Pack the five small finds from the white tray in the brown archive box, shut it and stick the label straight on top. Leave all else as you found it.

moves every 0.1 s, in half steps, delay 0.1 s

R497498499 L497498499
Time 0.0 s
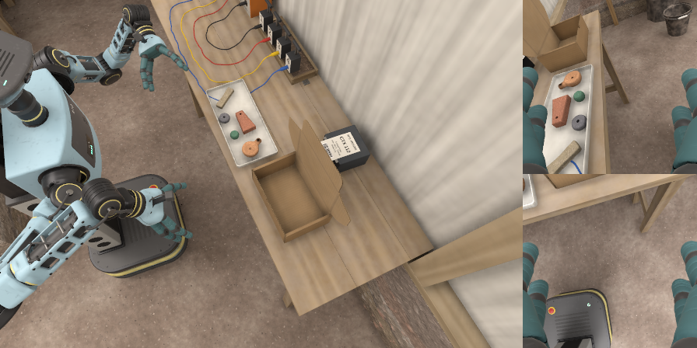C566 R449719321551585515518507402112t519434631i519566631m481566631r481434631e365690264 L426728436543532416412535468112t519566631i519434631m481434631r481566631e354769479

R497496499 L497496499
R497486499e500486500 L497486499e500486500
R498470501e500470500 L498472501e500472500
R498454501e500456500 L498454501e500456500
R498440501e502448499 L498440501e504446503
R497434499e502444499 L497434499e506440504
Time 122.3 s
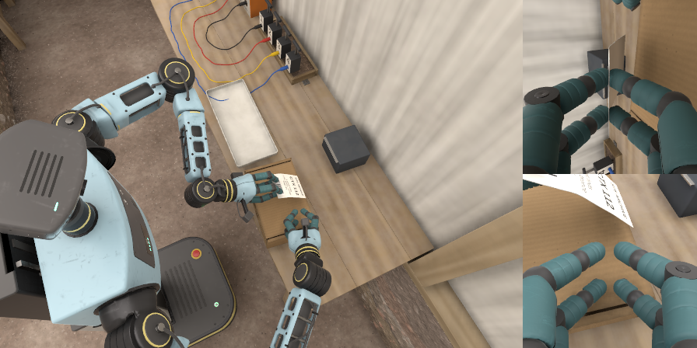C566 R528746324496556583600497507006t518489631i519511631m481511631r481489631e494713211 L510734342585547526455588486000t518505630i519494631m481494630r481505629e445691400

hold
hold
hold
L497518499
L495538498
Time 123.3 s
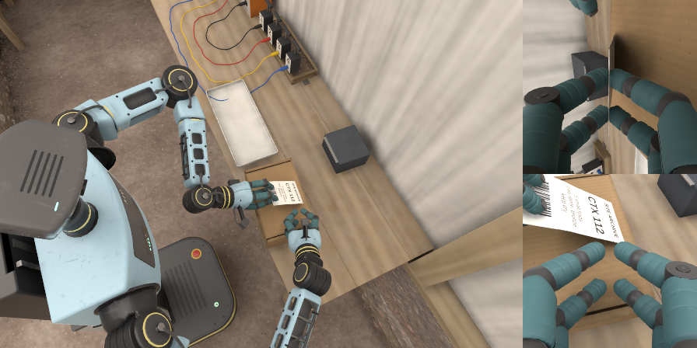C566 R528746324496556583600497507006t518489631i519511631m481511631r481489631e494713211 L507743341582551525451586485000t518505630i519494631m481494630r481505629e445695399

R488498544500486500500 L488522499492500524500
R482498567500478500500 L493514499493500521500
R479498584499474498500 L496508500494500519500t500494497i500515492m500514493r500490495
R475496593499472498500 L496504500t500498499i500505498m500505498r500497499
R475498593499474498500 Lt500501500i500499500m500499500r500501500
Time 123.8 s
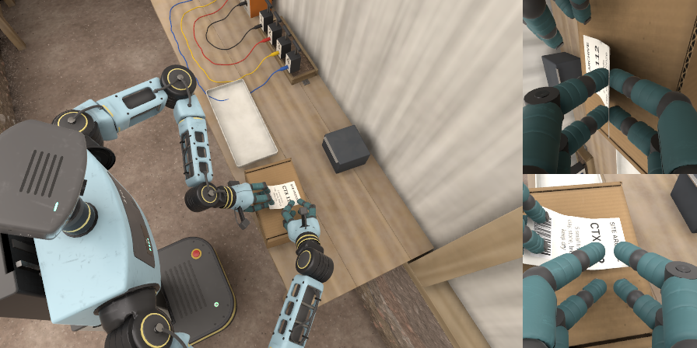C566 R526746333488556582599497517006t518489631i519511631m481511631r481489631e498717220 L505748340573564522438577481000t518505630i519493631m481494630r481505629e445696400

R475506580500480500500 Lt500503500i500497500m500497500r500503500
R478518563500486500500 L497500499498500501500t500505500i500495500m500495500r500505500
R486526538 Lt500516501i500485500m500485500r500516501
R492530520 Lt500518500i500487500m500487500r500519500
R495522507 Lt500517500r500519500
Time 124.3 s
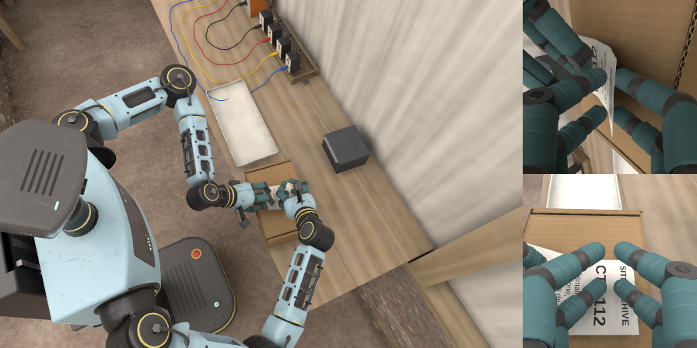C566 R522749348476556579595497530006t518489631i519511631m481511631r481489631e501720236 L505748340571567521436574481008t518512630i519488631m481488631r481511630e445695400

Lt500512499m500496500r500514500
Lt500507500r500509500
Lt500498500i500506499m500505499r500496500
Lt500489499i500514496m500513497r500484497
Rm500502501 Lt500484497i500520493m500519493r500476494
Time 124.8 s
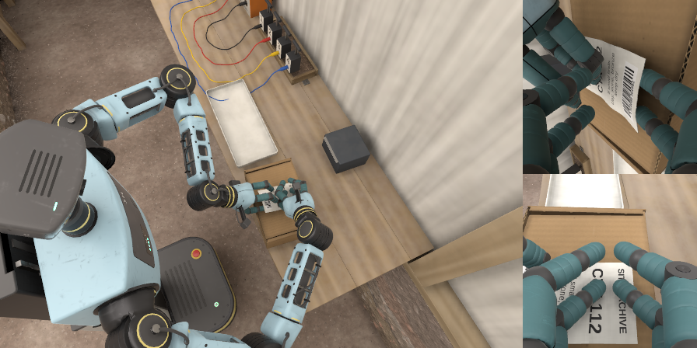C566 R521750349476556579595497531006t518489631i519511631m481510631r481488631e500721237 L505748340572567521436575480034t518529630i519479631m481479631r481529630e445696400

hold
Rr500501500 Lt500492498i500510497m500510497r500489497
Lt500498501i500501501m500501501r500499501
Lt500502502i500496504m500497503r500504503
Lt500504503i500493504m500494504r500507504
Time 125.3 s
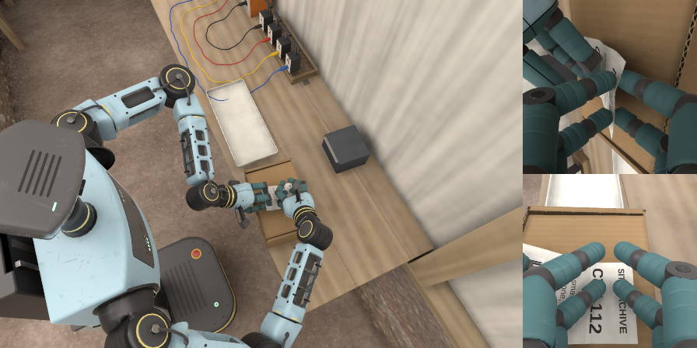C566 R521750349476556579595497531006t518489631i519511631m481510631r481489631e500721237 L505748340571567521436574480000t518512628i519497625m481495626r481510627e444696400

Lt500502502i500495503m500496503r500503502
Rm500503501 Lm500497502r500502501
hold
Li500499501m500499501
L498500501
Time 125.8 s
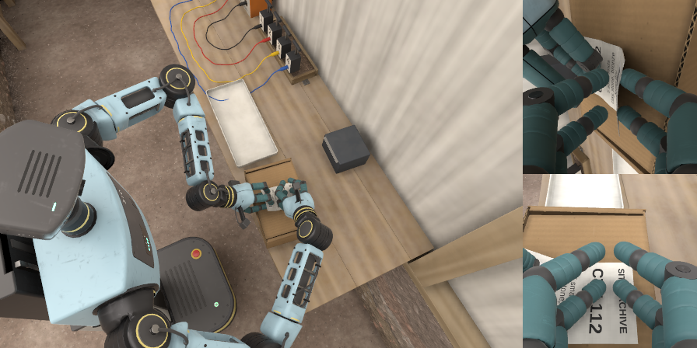C566 R521750349476556579595497531006t518489631i519511631m481510631r481489631e500721237 L505748340571567521436574480007t518515630i519491629m481491630r481514630e444695400

L496500500i500499501m500499501
L493500499
L491500500t500501500m500499500r500501500
Rm500503502 L490500498i500499500
L490500498
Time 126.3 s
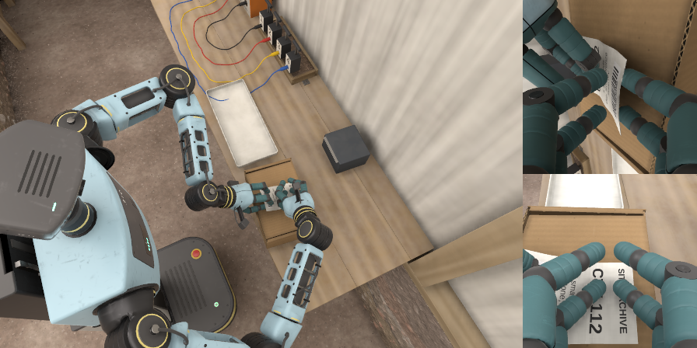C566 R521750349476556579595497531006t518489631i519511631m481510631r481489631e500721237 L504748340571567521436575480009t518515631i519490630m481489631r481514630e444696400

Rm500504502r500502501 L487500497
L485500496
L485500496
L484498495
Rm500505501 L484498495
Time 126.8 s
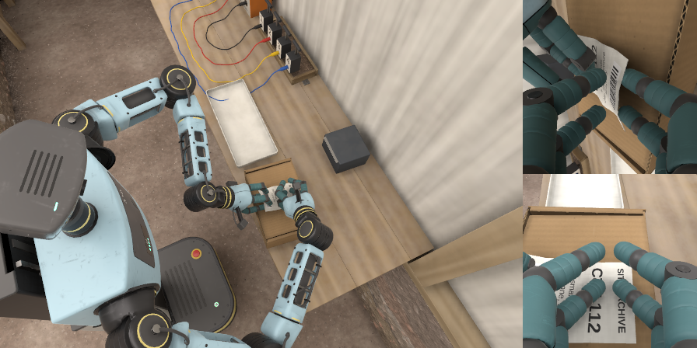C566 R521750349476556579595497531006t518489631i519511631m481510631r481488632e500721237 L503749340572567521436575480010t518516631i519489630m481489630r481515631e444696400

R500510500r500503499 L484498495
Rr500504499 L484498495
Rr500505498
L487498497501500502500t500506501i500489501m500489501r500508500
Rm500502501r500506498 L496498500
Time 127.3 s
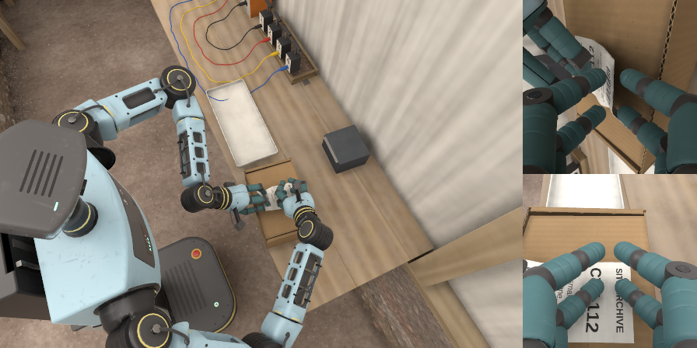C566 R521750349476556579595498531006t518489631i519511631m481512631r481487632e500721237 L501749339572567521436575481010t518516631i519489630m481489630r481515631e444697400

Lr500506500
Li500495500
Rm500500501
hold
Rm500499500r500506498
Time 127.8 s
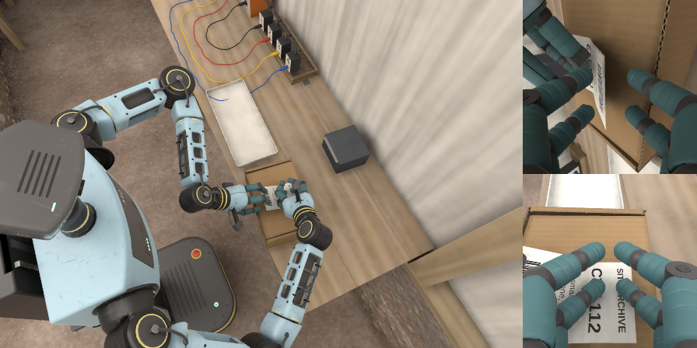C566 R521750349476556580595497531006t518489631i519511631m481513632r481488632e500721237 L500748339571567521436574481027t518521632i519478631m481478631r481522631e444697400

L501500502
Rm500499500
Rr500507497
Rm500498500
hold
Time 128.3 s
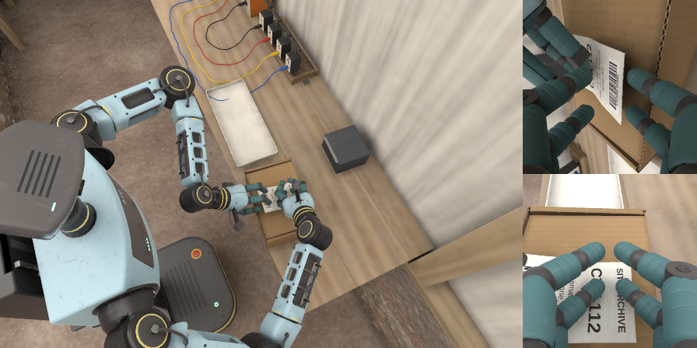C566 R521750349476556580595497531006t518489631i519511631m481513632r481488632e500721237 L500748339571567521436574481027t518521632i519478631m481478631r481522631e444697400

Rm500498500r500507497
Rm500498500r500504499
Rr500497501 L498500501
Rr500495502
hold
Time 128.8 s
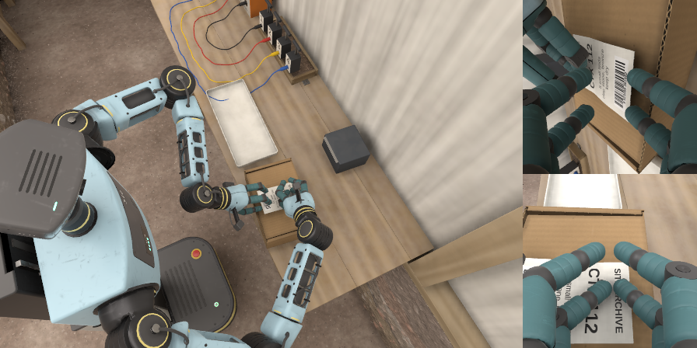C566 R521750349477556580595496531006t518489631i519511631m481511631r481493630e500721237 L501749339571567521436574481027t518521632i519478631m481478631r481522631e444697400

hold
hold
Rr500497501
hold
hold
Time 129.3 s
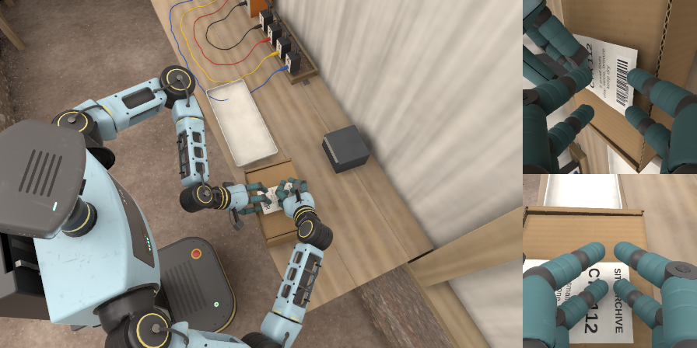C566 R521750349477556580595496531006t518489631i519511631m481511631r481491630e500721237 L501749339571567521436574481027t518521632i519478631m481478631r481522631e444697400

Rr500496502
hold
hold
Rm500500499
Rm500500499r500495502 L495498498e503494501
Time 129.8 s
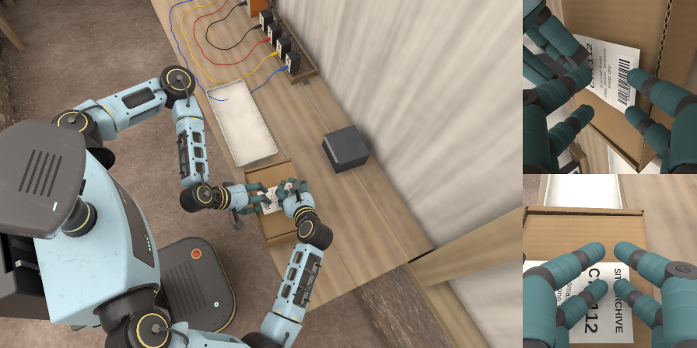C566 R521750349477556580595496531006t518489631i519511631m481511631r481491631e500721237 L500749339571567521436574481027t518521632i519478631m481478631r481522631e444697400

Re503496501 L477490494e503492501
R497506499m500499500r500494502 L455480491t500507500i500494500m500494500r500506501
R497496499 L432468498
R492486493r500493502 L426464513
R476480479500506500500 L443472542r500503500
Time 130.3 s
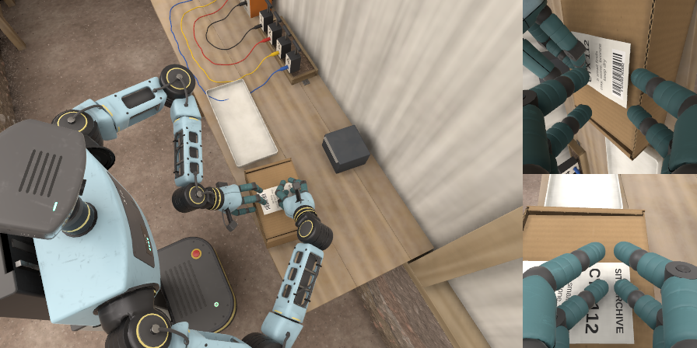C566 R521750349476556580595497531006t518489631i519511631m481511631r481490631e501720237 L495746338571567521436574481036t518526632i519474631m481474632r481525631e444696400

R461480462500508500500r500498501 L470484564e442470558
R448492450r500502499 L494494581
R448506450m500501500r500504499 L509500585
R462516465 L513504579
R480522483500500500500 L510502564
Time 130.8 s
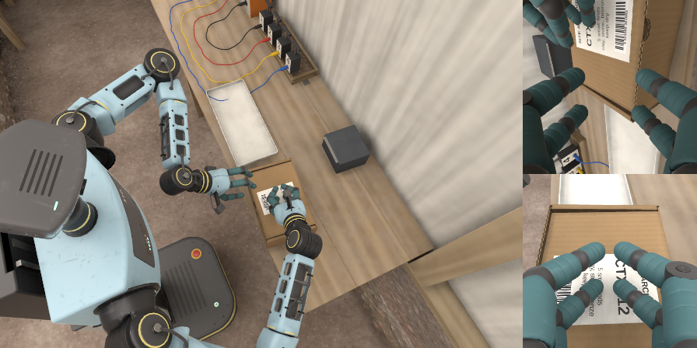C566 R514748342479556580596497527006t518489631i519511631m481511631r481487632e499719227 L489743350571567521436574481040t518528632i519472631m481472631r481528631e432691411

R492518493 L504502540
R496508497
R497494499 L499500507
R494484501
R482480509500494500500
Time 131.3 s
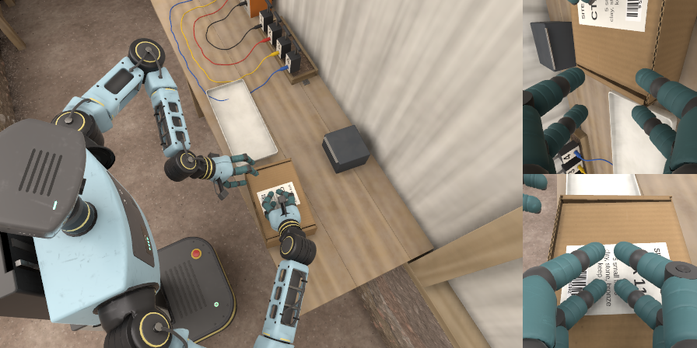C566 R512751340479556580596497527006t518489631i519511631m481512631r481490631e497720224 L490743358571567521436574481040t518528632i519472631m481472631r481528631e424689416

R468482516500492500500
R457494521
R457506521
R470516515
R483520506
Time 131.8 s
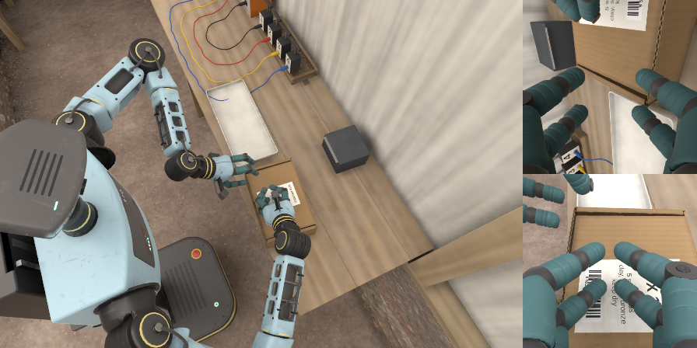C566 R507749343477556579595497530006t518489631i519511631m481512631r481489631e498720226 L490743359571567521436574481040t518528632i519472631m481472631r481528631e424689416

R494518501
R497512499
hold
Rm500499500
Rr500499500
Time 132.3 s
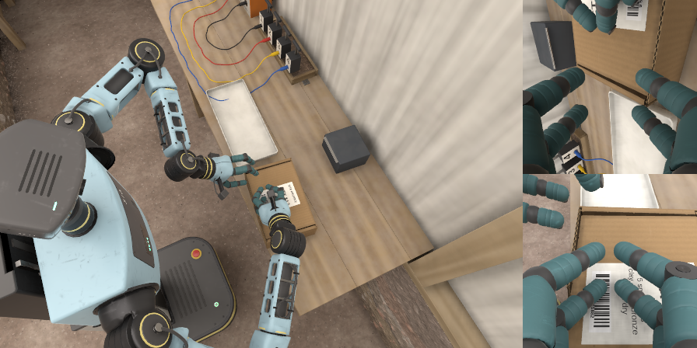C566 R505751344477556580595496530006t518489631i519511631m481512631r481490631e497721227 L490743358571567521436574481040t518528632i519472631m481472631r481528631e424689416

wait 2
R498484496 L504494513t500505500i500495500m500495500r500505500
R501462488t500494500i500506500m500506501r500493501 L509488531
R511444459t500482500i500518500m500520500r500480500 L513478556
R520438423t500479500i500521500m500522500r500478500 L511468575
R528444394r500484500e491446411 L506460589e407462529
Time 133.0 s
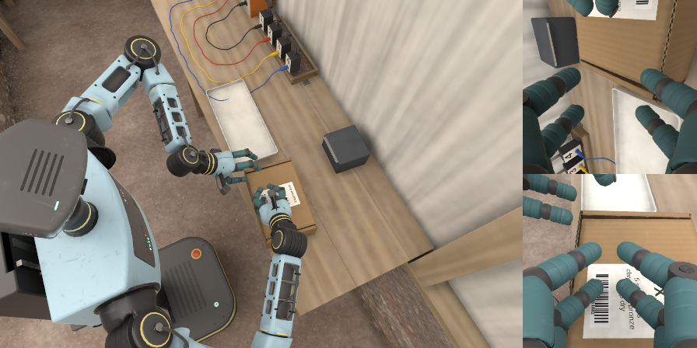C566 R506745341477556579595497530026t518478631i519520632m481521632r481479632e497718222 L492741364571567521436574481049t518533632i519468631m481468631r481532631e417686419

R533452378 L504456592e403464524
R536456370m500503500r500497500 L501460582e414472516
R537458368 L499466565e429482511
R536460370 L496478542e455490504
R535462377
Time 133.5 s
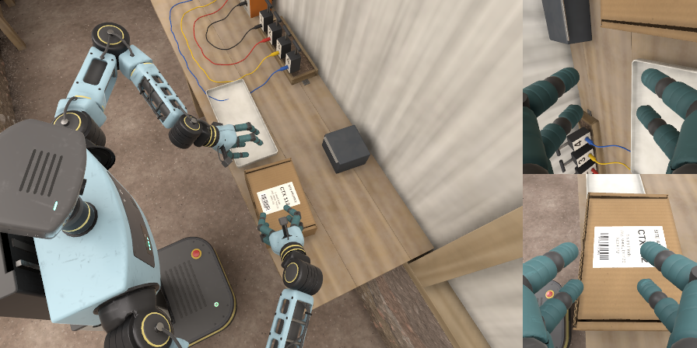C566 R513736316477556579595497530050t518467631i519533632m481533631r481467631e492704202 L493734381571567521436574481050t518533632i519467631m481467631r481533631e400681422

R529468396
R522474419
R513484451
hold
hold
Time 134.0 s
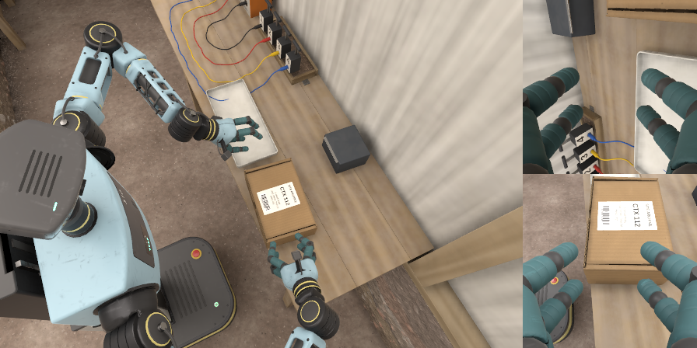C566 R518731299477556579595497530050t518467631i519533632m481533631r481467631e487695193 L493733382571567521436574481050t518533632i519467631m481467631r481533631e399680422

R498498496
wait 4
L497498499
L496498497
hold
L497500499
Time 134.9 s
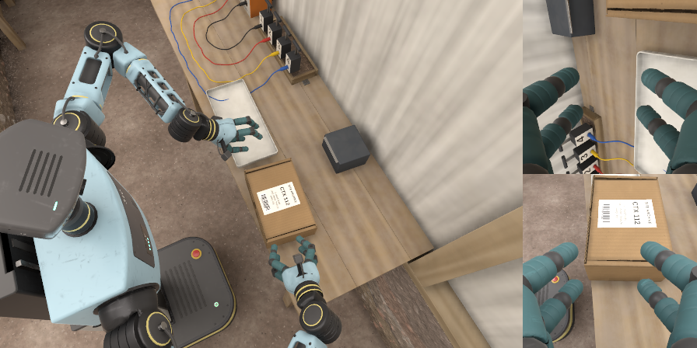C566 R518730298477556579595497530050t518467631i519533632m481533631r481467631e486694193 L493733382571567521436574481050t518533632i519467631m481467631r481533631e399680422

hold
hold
hold
hold
hold
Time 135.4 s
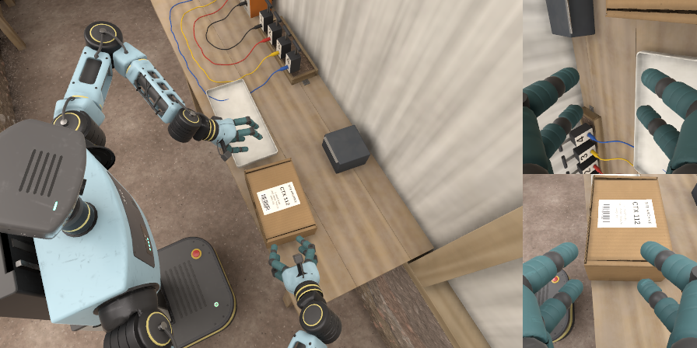C566 R518730298477556579595497530050t518467631i519533632m481533631r481467631e486694193 L492733382571567521436574481050t518533632i519467631m481467631r481533631e399680422

hold
hold
hold
hold
hold
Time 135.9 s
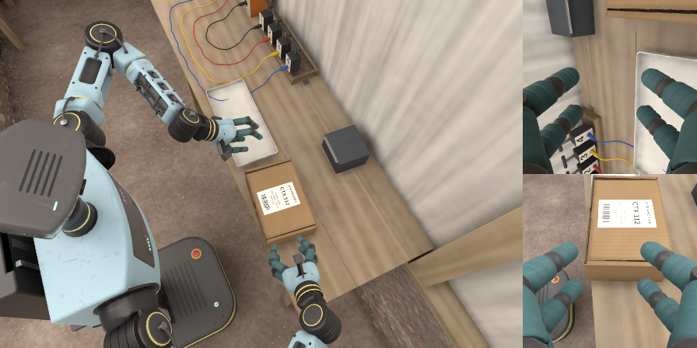C566 R518730298477556579595497530050t518467631i519533632m481533631r481467631e486694193 L492733382571567521436574481050t518533632i519467631m481467631r481533631e399680422

done
